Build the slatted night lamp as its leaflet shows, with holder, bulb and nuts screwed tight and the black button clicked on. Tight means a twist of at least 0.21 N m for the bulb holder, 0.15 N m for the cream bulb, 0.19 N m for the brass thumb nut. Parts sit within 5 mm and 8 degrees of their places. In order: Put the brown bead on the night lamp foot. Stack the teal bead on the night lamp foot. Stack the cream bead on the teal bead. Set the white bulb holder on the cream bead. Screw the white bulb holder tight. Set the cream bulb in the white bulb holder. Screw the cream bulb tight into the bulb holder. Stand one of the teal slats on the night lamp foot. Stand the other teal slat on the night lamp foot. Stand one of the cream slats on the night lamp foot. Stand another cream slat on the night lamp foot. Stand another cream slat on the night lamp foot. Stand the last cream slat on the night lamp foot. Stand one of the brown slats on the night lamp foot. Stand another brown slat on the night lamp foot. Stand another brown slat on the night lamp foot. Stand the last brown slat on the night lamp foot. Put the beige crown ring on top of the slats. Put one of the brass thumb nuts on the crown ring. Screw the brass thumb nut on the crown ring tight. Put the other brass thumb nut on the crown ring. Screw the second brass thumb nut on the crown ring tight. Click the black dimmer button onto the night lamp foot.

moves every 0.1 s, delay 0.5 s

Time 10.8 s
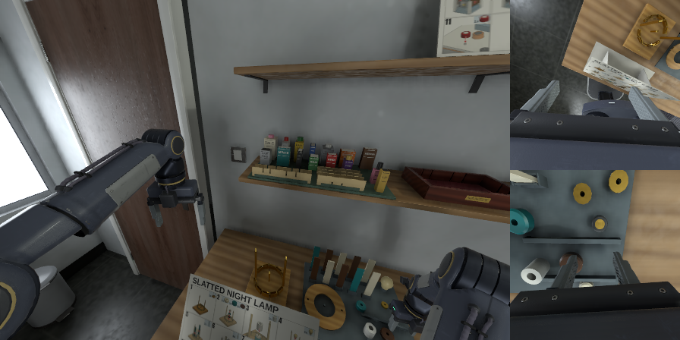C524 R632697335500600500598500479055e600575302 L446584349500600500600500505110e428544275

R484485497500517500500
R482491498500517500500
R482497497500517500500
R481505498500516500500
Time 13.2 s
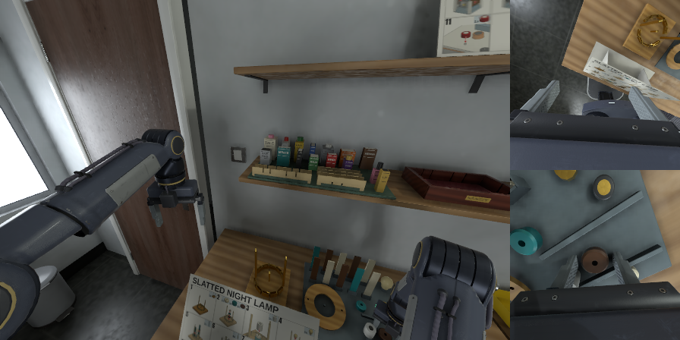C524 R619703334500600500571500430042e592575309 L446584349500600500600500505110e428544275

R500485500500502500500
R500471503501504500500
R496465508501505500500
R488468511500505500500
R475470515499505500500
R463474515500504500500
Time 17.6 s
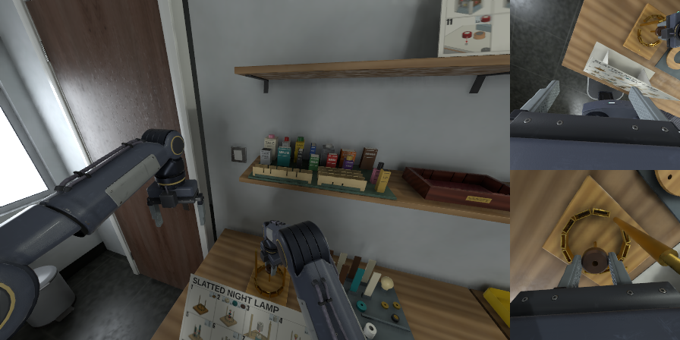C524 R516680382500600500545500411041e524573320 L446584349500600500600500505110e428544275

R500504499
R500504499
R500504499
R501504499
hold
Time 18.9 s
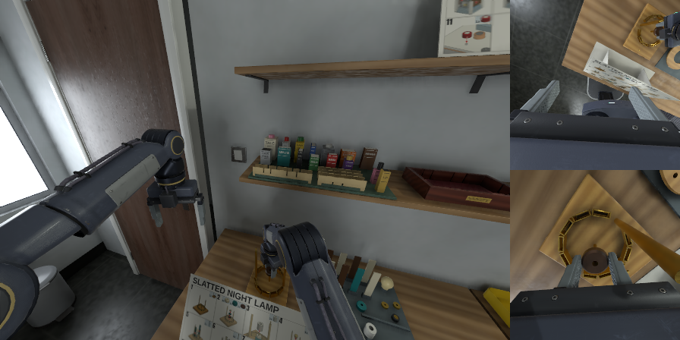C524 R516684382500600500545500411041e524576321 L446584349500600500600500505110e428544275

R501514499
R501506499
hold
R501500499
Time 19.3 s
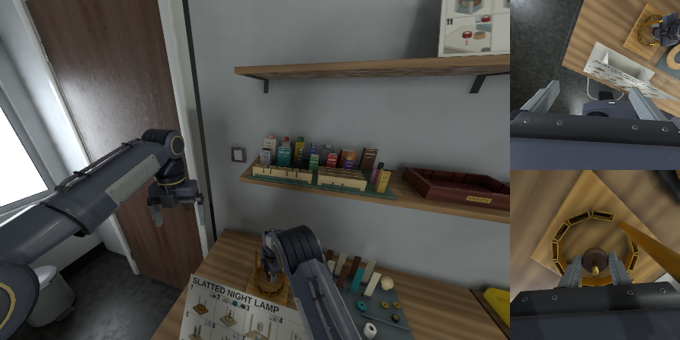C524 R516695382500600500545500411041e523582325 L446584349500600500600500505110e428544275

hold
hold
R500499499500500500515
R501499499500500500513
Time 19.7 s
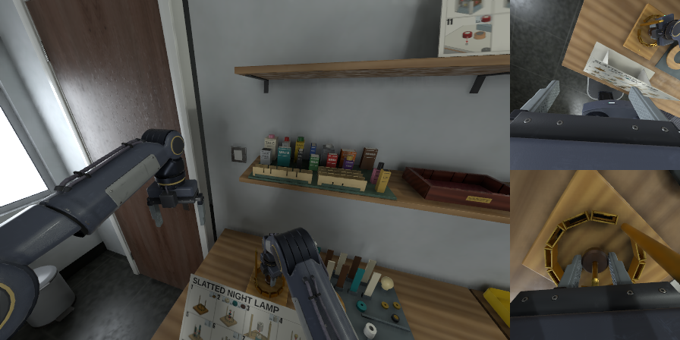C524 R516698382500600500545500411041e523584326 L446584349500600500600500505110e428544275

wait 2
R500497499
R500484499500502499500
R500468500500505499493
R501455502501510498500
R503448504501514498500
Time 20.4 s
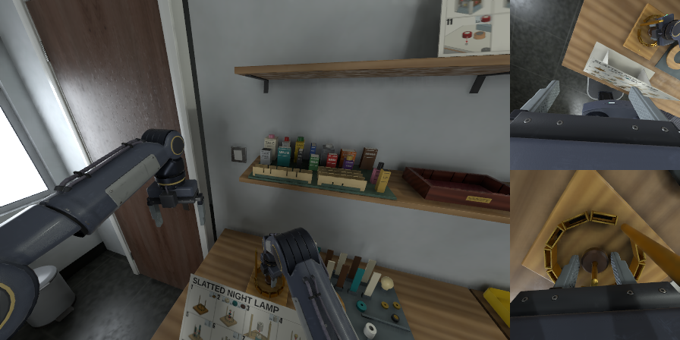C524 R516698382500600500545500411056e523584326 L446584349500600500600500505110e428544275

R505450508501513498500
R509456512501509497500
R516468519501501497500
R524480522500495498500
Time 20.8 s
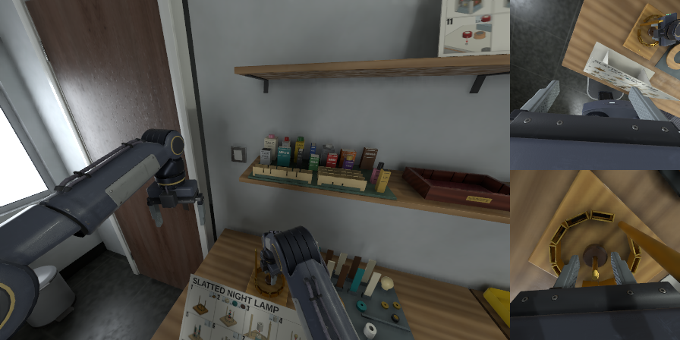C524 R517687382501600501538500407049e522578322 L446584349500600500600500505110e428544275

R533491518500493498500
R539497510501493498500
R544502495501492497500e515493499
R548505482501491497500
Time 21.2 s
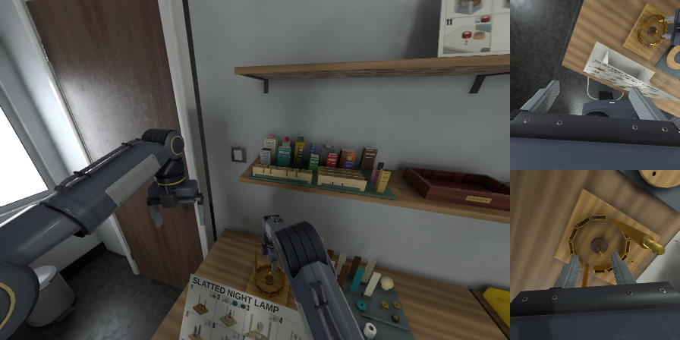C524 R519670387505600502525501403049e523572318 L446584349500600500600500505110e428544275

R545507471502490497500
R544509466502490497500
R543510463501490497500
R541510464501490497500
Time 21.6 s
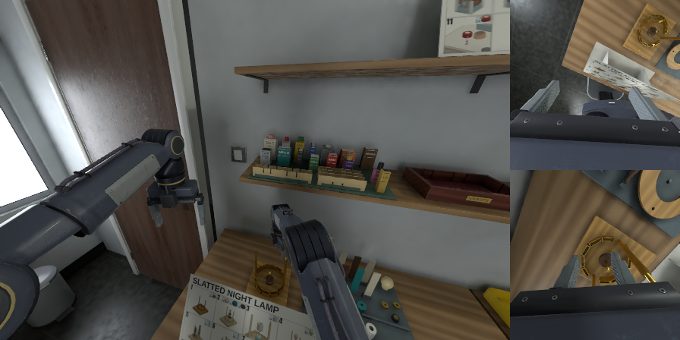C524 R533666393507600503535500406049e530572320 L446584349500600500600500505110e428544275

R543511464501490498500
R544511468501491498500
R547510472500492499500
R549510474500492500500
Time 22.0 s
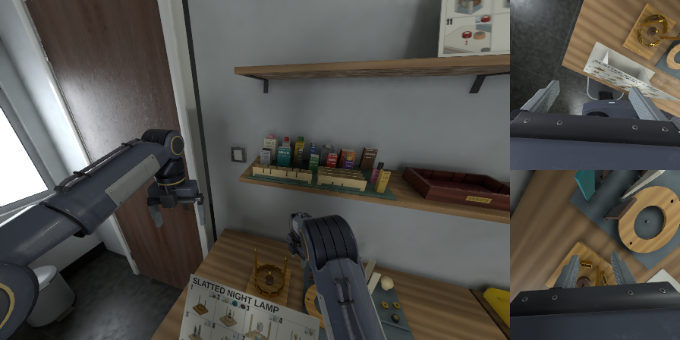C524 R552670381511599507548501412049e539563315 L446584349500600500600500505110e428544275

R549509476500492500500
R551510476500491500500
R550513480500491500500
R549517485500491500500
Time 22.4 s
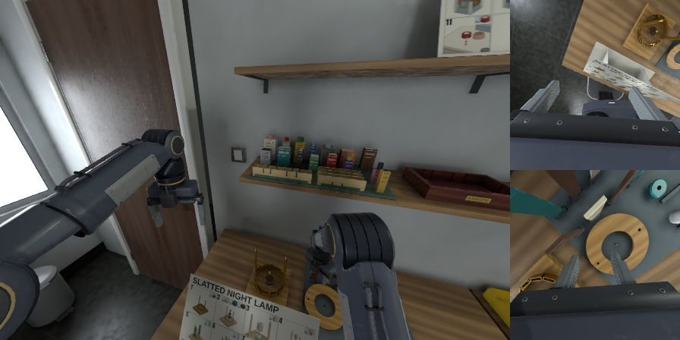C524 R571675367513599510560500420049e551559311 L446584349500600500600500505110e428544275

R541522495500491499500
R535527501500492499500
R521527505500494500500
R511523505501496500500
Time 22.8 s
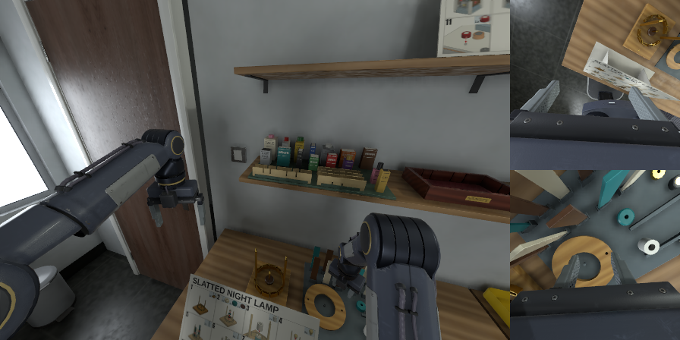C524 R592680358511599511570500428049e568559308 L446584349500600500600500505110e428544275

R504513503
R501503500500499500500
hold
hold
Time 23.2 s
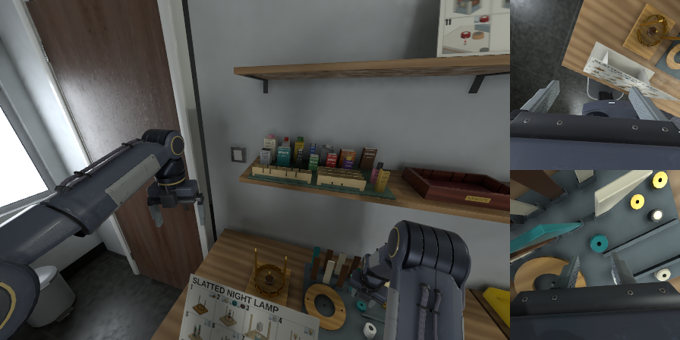C524 R608690356510599512578500437049e580568311 L446584349500600500600500505110e428544275

hold
hold
R499499499
R498499499
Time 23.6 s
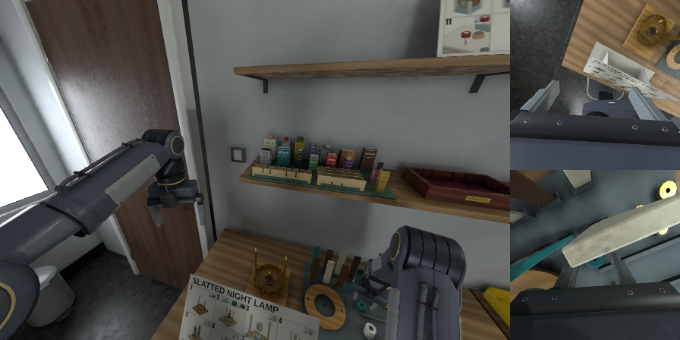C524 R610695357509599512580500440049e583571313 L446584349500600500600500505110e428544275

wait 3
R500509500
R500517500
R500518499
R500512499501500500477
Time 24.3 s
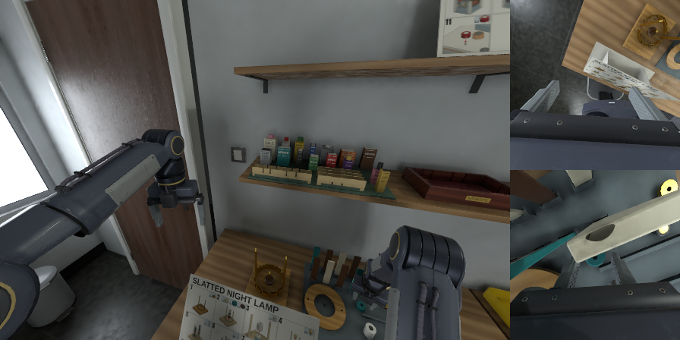C524 R610695357509599512580500440049e582571313 L446584349500600500600500505110e428544275

R500507499
R499503499
hold
hold
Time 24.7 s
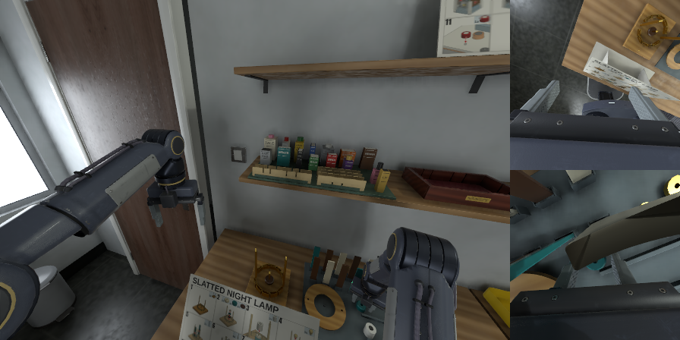C524 R610701357509599512580500440049e583575316 L446584349500600500600500505110e428544275

hold
hold
hold
R498487498500501500500
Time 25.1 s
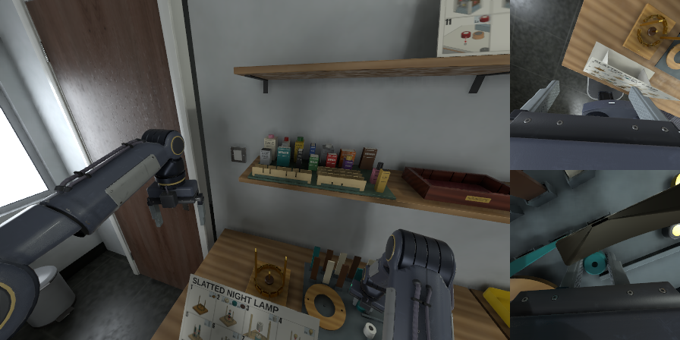C524 R610703357509599513580500440035e584577316 L446584349500600500600500505110e428544275

R494474497500503500500
R482467493500504500500
R470468490500505500500
R460471493500506499500
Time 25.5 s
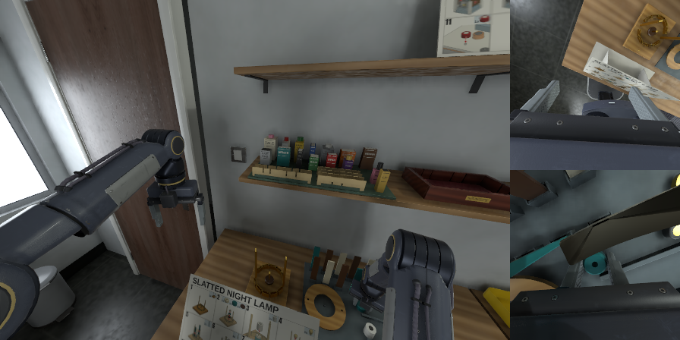C524 R610703357509599513580500440035e584577316 L446584349500600500600500505110e428544275

R454475498499506500500
R451480502499506500500
R450482505500506500500
R450484506500505500500
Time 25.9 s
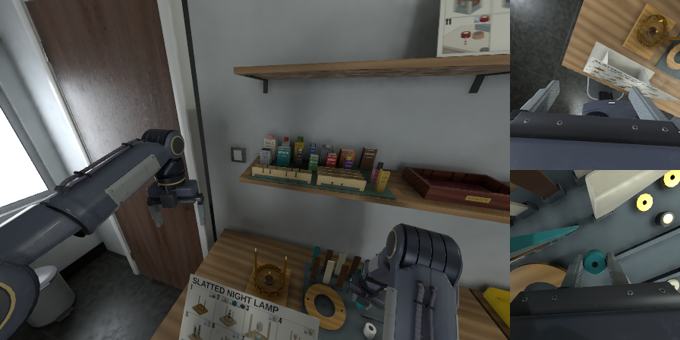C524 R603691355510599513577501436035e577566311 L446584349500600500600500505110e428544275

R450484505500505500500
R450484504500505500500
R450483504500506500500
R449482505500506500500
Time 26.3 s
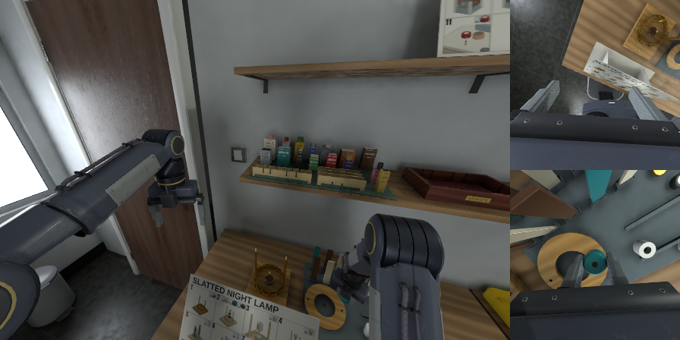C524 R583682356512599512570500429035e559558309 L446584349500600500600500505110e428544275

R450482506500505500500
R449484508500506500500
R450489509500506500500
R450493514500506501500
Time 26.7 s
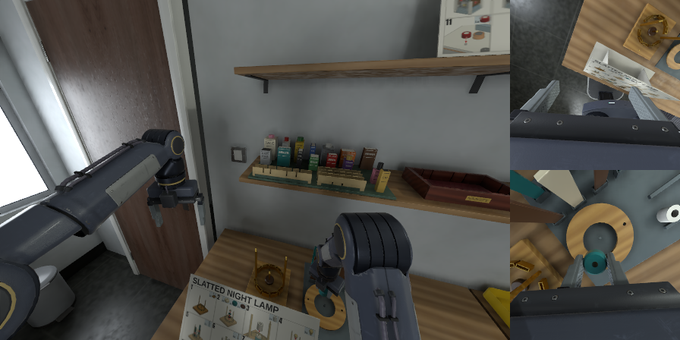C524 R561675358513599511564500423035e543555306 L446584349500600500600500505110e428544275

R451496520500506501500
R458500527500507501500
R465506532500507500500
R474514534500506500500
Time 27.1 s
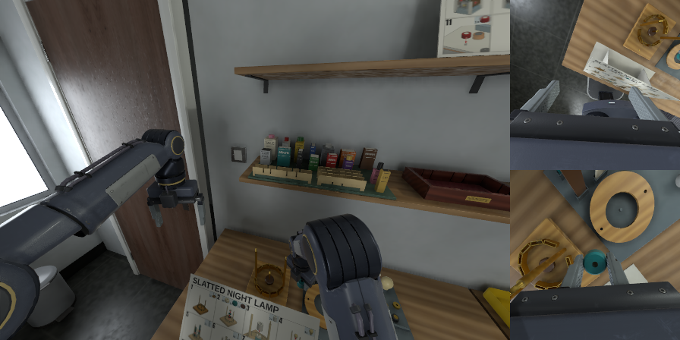C524 R540669362514599509557500418035e528554302 L446584349500600500600500505110e428544275

R482521530501504500500
R490524519501503501500
R496522509
R499514503
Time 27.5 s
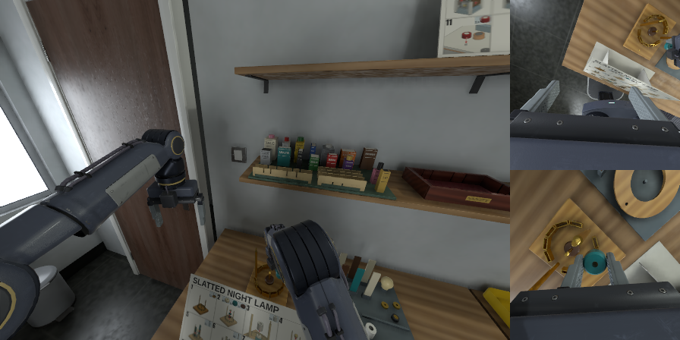C524 R520670375515599507548499412035e517563306 L446584349500600500600500505110e428544275

hold
hold
hold
hold
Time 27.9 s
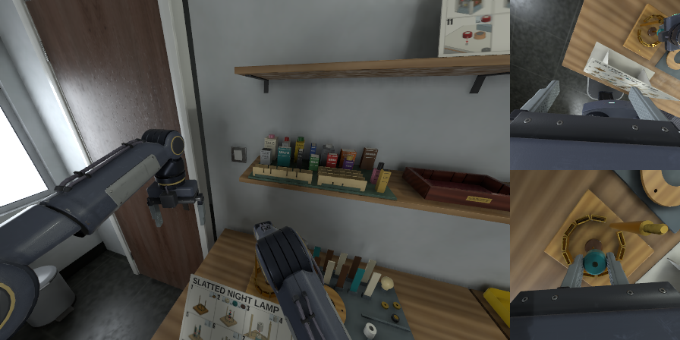C524 R516678382515599507545500410035e513574314 L446584349500600500600500505110e428544275

hold
R502499499
hold
R502499499
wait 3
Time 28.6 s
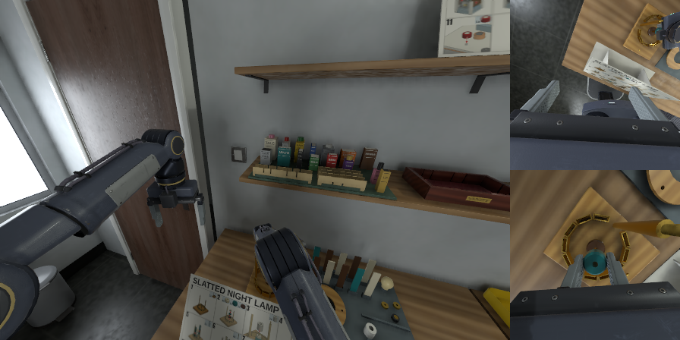C524 R516680382514599507545500411035e513575315 L446584349500600500600500505110e428544275

R500501500
R500502500
R501503499
R501503499
R501504499
R500504499
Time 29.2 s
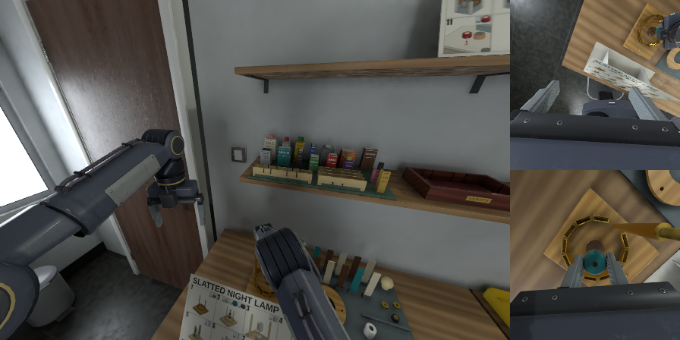C524 R516680382514599507545500411035e513575315 L446584349500600500600500505110e428544275

R500504499
R501503499
R501502499
hold
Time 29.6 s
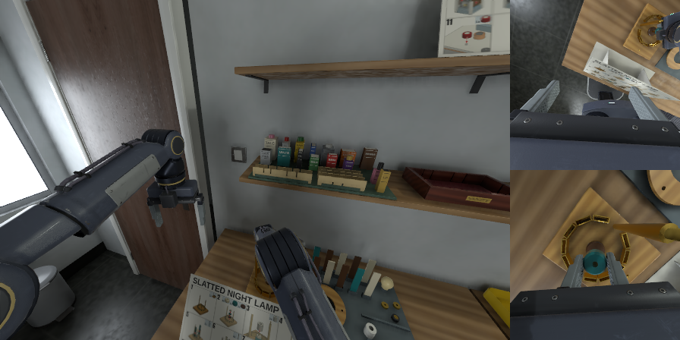C524 R516681382514599507545500411035e513576316 L446584349500600500600500505110e428544275

hold
hold
R501506500
R501512500
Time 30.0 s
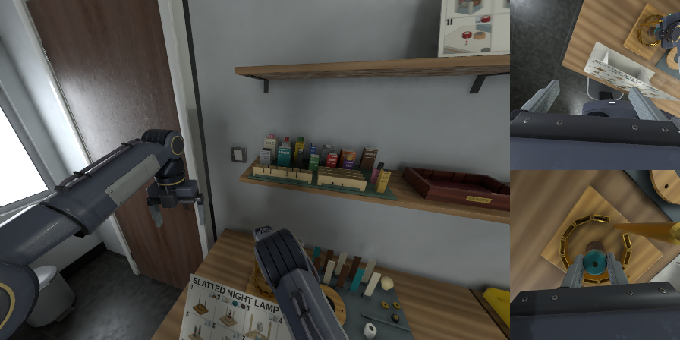C524 R517683382514599507545500411035e512576316 L446584349500600500600500505110e428544275

R500516499
R500516499
R500516499
R501515499
R501510499
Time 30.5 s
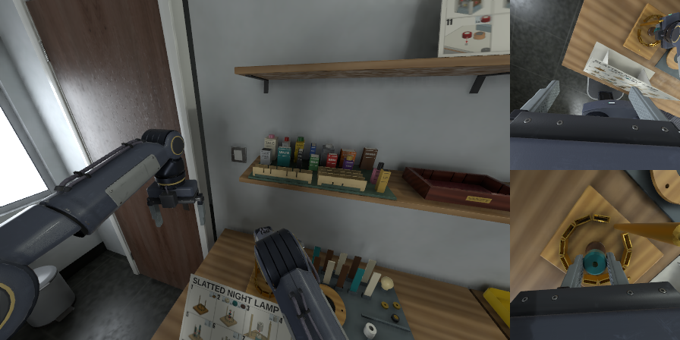C524 R517686382514599507545500411035e512578317 L446584349500600500600500505110e428544275

R501505499
hold
hold
hold
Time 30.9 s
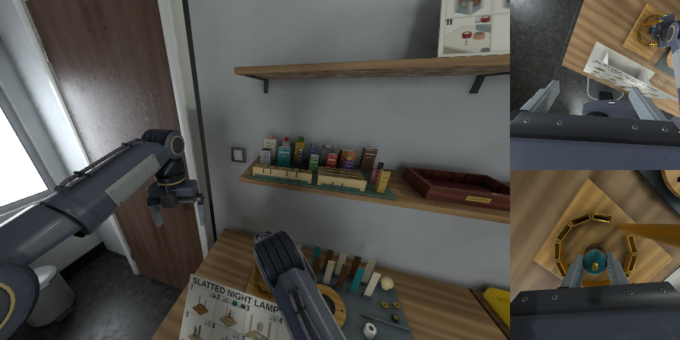C524 R516692382514599507545500410035e512582320 L446584349500600500600500505110e428544275

R501500499500500499514
R500500499500500499513
hold
hold
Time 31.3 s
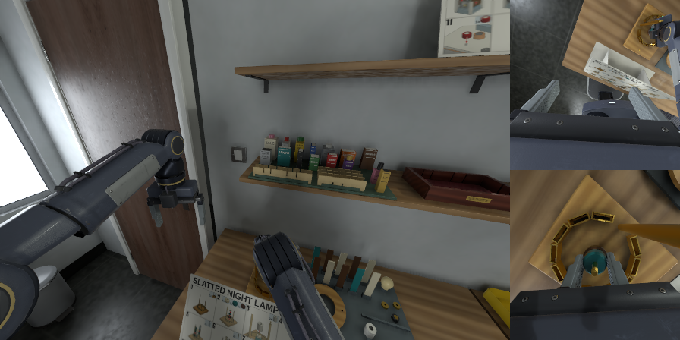C524 R516694382514599507544500410035e511583320 L446584349500600500600500505110e428544275

hold
R501499499
R501496499
R500484499501501500500
R500470499501503500495
R502456499500506501500
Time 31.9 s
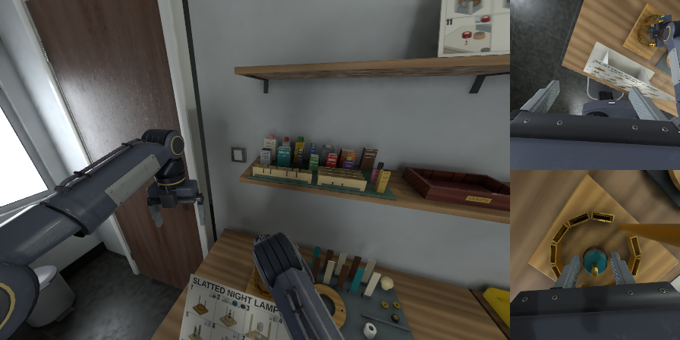C524 R516694382514599507544500410048e511583320 L446584349500600500600500505110e428544275

R506450498499507502500
R510452494499502502500
R514459486499495502500
R518468473498490502500
R522475462498489502500
